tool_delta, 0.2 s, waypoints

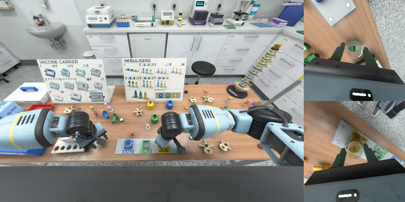R 65 549 172, -3 100 0, -70 -2 -71, 53. L -276 556 177, 0 100 0, -69 0 -72, 56. Base. Head 0 50. Camera 593, 0 77 64, 100 0 0

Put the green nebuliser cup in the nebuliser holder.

R500500500 L500500500501501500485 B500500500
